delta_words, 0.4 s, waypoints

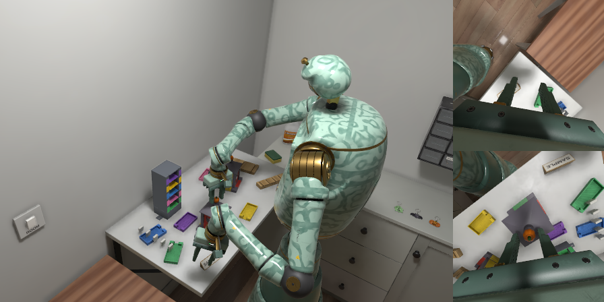R 22 913 1061, -1 100 -1, -78 -1 -62, 38. L -17 961 791, -26 96 -1, -96 -26 7, 45. Base. Camera 1082, 4 54 84, 100 -7 0

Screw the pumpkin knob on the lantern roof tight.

R right 0 ccw 49 L right 0 B500500500
